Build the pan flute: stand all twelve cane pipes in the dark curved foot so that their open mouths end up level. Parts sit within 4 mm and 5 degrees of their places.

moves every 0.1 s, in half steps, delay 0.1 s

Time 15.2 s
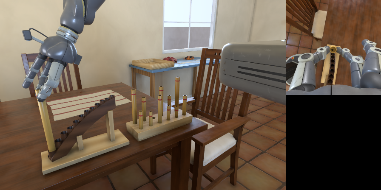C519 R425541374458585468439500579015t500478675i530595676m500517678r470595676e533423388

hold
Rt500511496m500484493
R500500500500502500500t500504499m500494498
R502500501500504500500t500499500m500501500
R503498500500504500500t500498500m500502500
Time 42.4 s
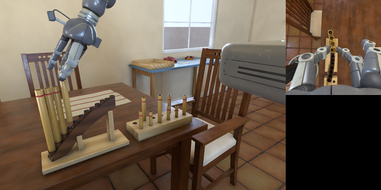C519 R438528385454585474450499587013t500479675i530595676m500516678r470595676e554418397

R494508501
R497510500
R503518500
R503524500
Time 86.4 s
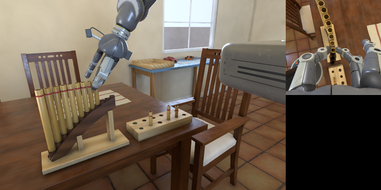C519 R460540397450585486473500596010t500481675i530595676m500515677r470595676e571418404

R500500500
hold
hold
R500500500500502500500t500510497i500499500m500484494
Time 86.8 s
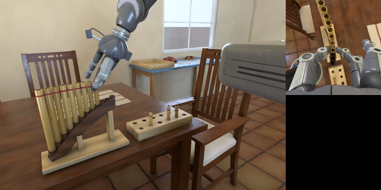C519 R460540397450585486473500596010t500481675i530595676m500515677r470595676e570418404

R500498500500504500500t500503499i500499500m500495498
R501498498500504500500t500499500i500501500m500501500
R501494498500504500500t500498500i500501500m500502500
R500482500t500497500m500503500
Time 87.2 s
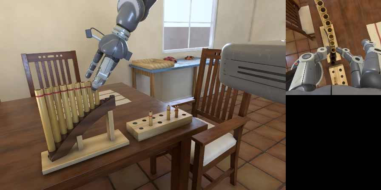C519 R460540397450585487475500597013t500480675i530595676m500517678r470595676e570417403

R503470500500502500500t500496500m500503500
R519474505500506500500t500490500i500514492m500510500r500514492
R538488510500508500500t500492500i500517491r500517491
R561506520500510500500i500516490r500517490
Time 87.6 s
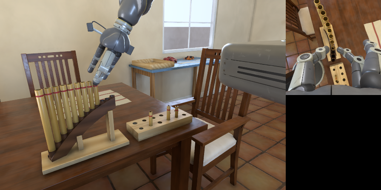C519 R463535398449585489479500598026t500474675i530602673m500523678r470602673e573413400

R579524529500512500500i500516489r500516489
R588536533500512500500i500512490r500512490
R587542535498512499500i500509492r500509492
R584544538498514499500r500504496
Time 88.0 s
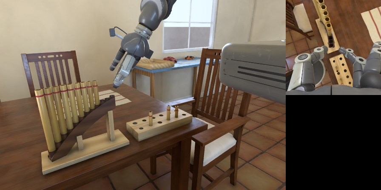C519 R480541405448585494488499599034t500470675i530621661m500528678r470620661e583411398

R583544540500514500500i500505496r500503497
R583542540500514500500i500505496r500503497
R585542541500514500500
R585542541500512500500i500503497r500503497
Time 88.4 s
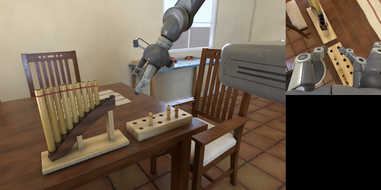C519 R499550414448585499499500600034t500470675i530622659m500528678r470618663e593414401

R582540541501512498500i500502498r500503497
R583540540500512497500r500504496
R580538537498512499500
R569534531500510500500r500506495
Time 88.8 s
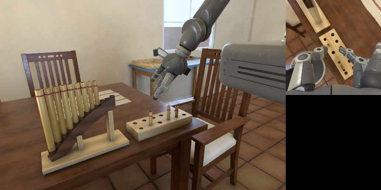C519 R520561424448585504509500600034t500470675i530624657m500528678r470615665e610421404

R556530526501508498500
R539526518
R524524511500502500500r500505496
R515518507r500505496
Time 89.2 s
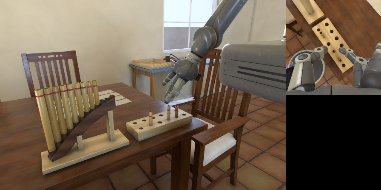C519 R529567428448585507513500599034t500470675i530625657m500528678r470618662e617426405

R509514505r500505496
Rr500504496
Rr500503497
R500500500
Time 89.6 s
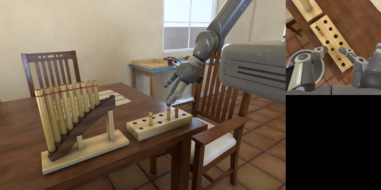C519 R530569429448585507513500599034t500470675i530625657m500528678r470623658e617427406

hold
R500502500t500503500m500496500
R498514499t500504500m500495500
R497526498m500495500
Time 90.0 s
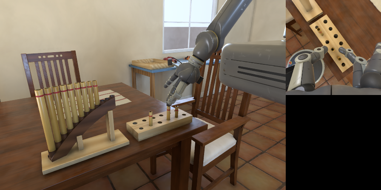C519 R530569429448585507513500599031t500471675i530625657m500526678r470625657e617427406

R497534500t500504500m500495500
R500536500t500504500m500495500
R500530500t500504500m500495500
R500520500t500504500m500495500
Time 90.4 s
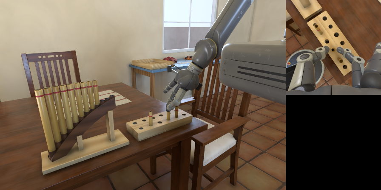C519 R530577429448585506513500599021t500476675i530625657m500520678r470625657e614432410

R500510500t500504500m500495500
Rt500504501m500495500
Rt500504501m500495500
Rt500502499i500499501m500495498r500499501
Rt500507497i500494505m500487494r500494505
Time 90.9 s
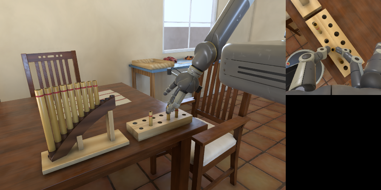C519 R530579429448585507513500599013t500480676i530625657m500516679r470625657e613434412

Rt500512494i500493506m500480490r500493506
R500498500t500513494i500492506m500480490r500492506
R500478500t500514495i500492506m500479491r500492506
R500454500i500492506r500492506
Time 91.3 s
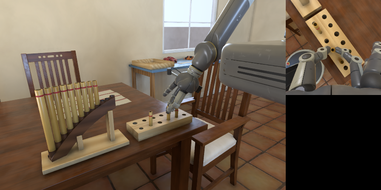C519 R530579429448585507513500599010t500481675i530618662m500514677r470618662e613434412

R495436496500498500500i500492505r500492505
R485428493500494500500t500513495i500492505r500492505
R463426486500492500500i500492505r500492505e507462468
R440428476500490500500i500492505r500492505e488464476
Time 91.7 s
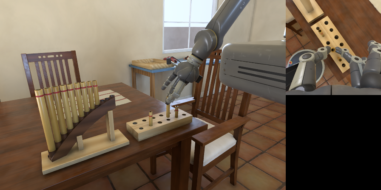C519 R527564428449586506510500599009t500481675i530607670m500514678r470607670e616423403

R428432469500488500500i500492505r500492505e474466482
R423436465499486502500e470470487
R423438468499486502500e470476489
R423436468499486502500e473480489
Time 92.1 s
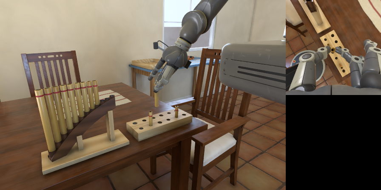C519 R511549420448586501501500600009t500481675i530599675m500514678r470599675e609415399

R423436468499486502500e475484490
R422438467499486502500e472486493
R420442466500486500500e466490499
R417448466500486500500
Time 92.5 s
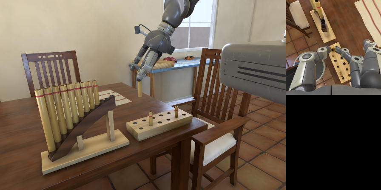C519 R494534413449586495491500600009t500481675i530598676m500514678r470598675e601411397

R414460464499488502500
R414474461500488503500
R423492462502490501500
R436506468500492500500
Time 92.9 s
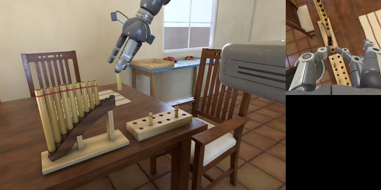C519 R477527405449586491482500598009t500481675i530598676m500514678r470598675e592411398

R454512477
R471516485499498502500
R483516489
R492514494
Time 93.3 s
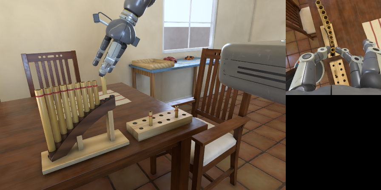C519 R466530399450586488478501598009t500481675i530598676m500514678r470598675e580413400

R497506498502500501500
hold
hold
R502500501
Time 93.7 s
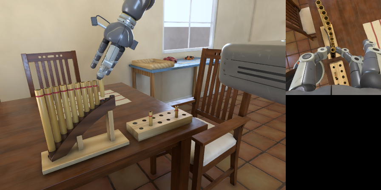C519 R465531399449585488478500598009t500481675i530598676m500514678r470598675e579413400

hold
R502500501
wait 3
R497504500
R496508502
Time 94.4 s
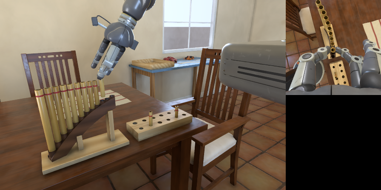C519 R465531399449585488478500598009t500481675i530598676m500514678r470598675e579413400

R496510502
R499510502
R500516500
R503524500
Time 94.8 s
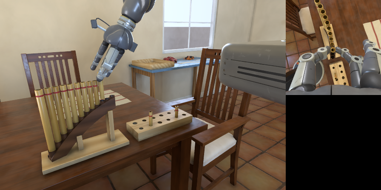C519 R464533399449585488478500597009t500481675i530598676m500514678r470598675e577414401

R501528498
R500526500
R502518501
R502510501
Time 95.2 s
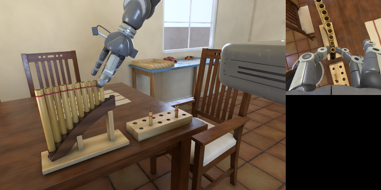C519 R464539399449585488478500597009t500481675i530598676m500514678r470598675e575416402

hold
hold
hold
R500500500500502500500t500510496m500484494
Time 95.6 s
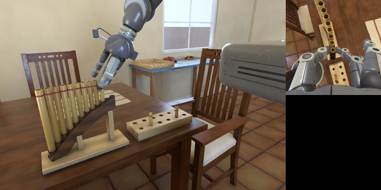C519 R465540400449585488478500598009t500481675i530598676m500514678r470598675e574416403

R500500500500504500500t500504499m500495498
R501498498500504500500t500499500m500501500
R501494498500504500500t500498500m500502500
R500482500t500496500m500502500
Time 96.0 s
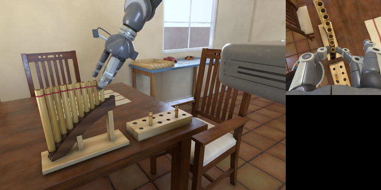C519 R465540399449585490481500598013t500480676i530598676m500516678r470598675e574415401

R502470501500502500500t500496500m500503500e517488491
R516474505500502500500t500490500i500513492m500511500r500513492e526488493
R534490509500504500500t500493500i500519487r500516490e529490495
R553516516500506500500i500519487r500516490e534498501
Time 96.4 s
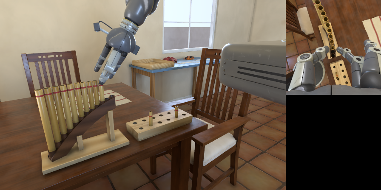C519 R467535400449585491482500598026t500474676i530604672m500523678r470604672e577413399

R570542524500506500500i500515489r500515489e538508510
R576554529500506500500i500509493r500511491e539514515
R578558530500508500500i500505495r500508493
R577560532498508499500i500503497
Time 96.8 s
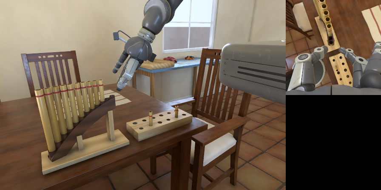C519 R485546407448585494488500599034t500471676i530622659m500528678r470622659e587414402

R575560531498508499500
R575560531500506500500
R571556530501506498500
R560550524501506498500
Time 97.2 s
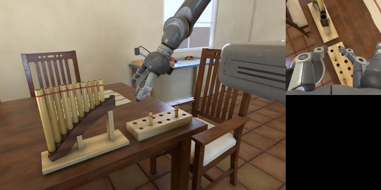C519 R501559414448585496493500600034t500471676i530625657m500528678r470624657e595421407

R546544519
R533538513500502500500
R519530508
R511522506
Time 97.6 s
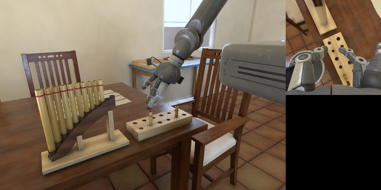C519 R508567417447585497495500600034t500471676i530625657m500528678r470624657e599426410

R503514502
R502508501
hold
hold
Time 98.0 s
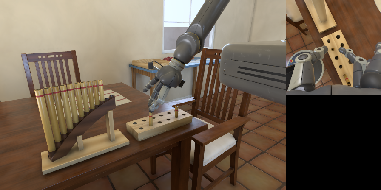C519 R509570417448585497495500600034t500471676i530625657m500528678r470624657e599428412

hold
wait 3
R498498499
hold
hold
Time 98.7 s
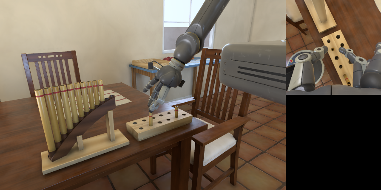C519 R509570417448585497495500600034t500471676i530625657m500528678r470624657e598428412

hold
R500514500t500505500m500494500
R498528499
R498536499t500505500m500494500
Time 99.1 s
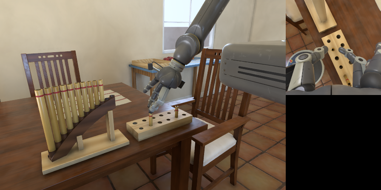C519 R509573417448585497495500600027t500473676i530625657m500524678r470624657e597430413

R500538500t500505500m500494500
R501530498t500505500m500494500
R500520500t500505500m500494500
R500510500t500505500m500494500
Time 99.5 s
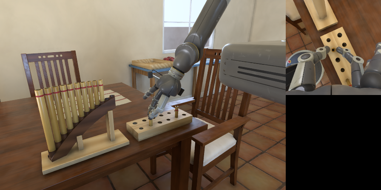C519 R509580417448585497495500600015t500479676i530625657m500517678r470624657e593434416

R500504500t500505500m500494500
Rt500502499m500496498
Rt500506497i500496504m500488494r500496504
Rt500511495i500493506m500480490r500493506
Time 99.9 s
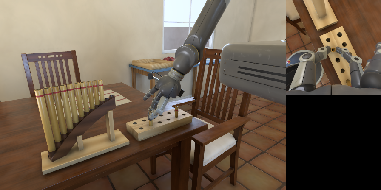C519 R509580417448585497495500600011t500481676i530624657m500515679r470624657e593435416

Rt500514494i500493506m500479490r500493506
R501496498i500492506r500492506
R501478498i500492506r500492506
R498456499i500492506r500492506
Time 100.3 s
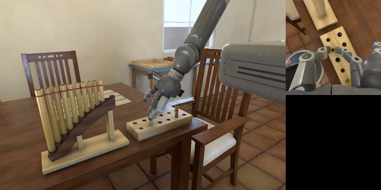C519 R509578417448585497495500600009t500482675i530615665m500514677r470614665e594433415

R494432498i500492505r500492505
R487416495500498500500i500492505r500492505
R469412488500496500500i500492505r500494504
R451416482500494500500i500492505r500493504
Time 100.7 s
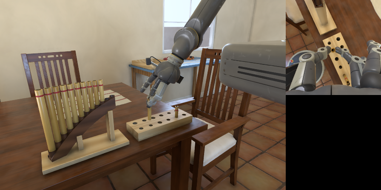C519 R507563416448585498495499600009t500482675i530606671m500514677r470606671e598425409

R442420477500494500500i500493504r500496502e499466472
R439420478500492500500e500472477
R440418479499492502500r500498501
R439420478499492502500
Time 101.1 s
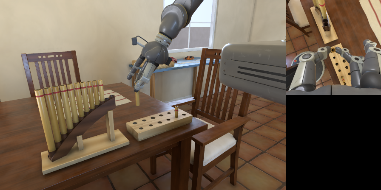C519 R494545411449586495489499599009t500482675i530599675m500514677r470601674e597415402

R436428475499492502500i500498500r500497501
R433438473499494502500
R434458474500494500500i500498501r500498501
R441478474502494501500i500498501r500497501
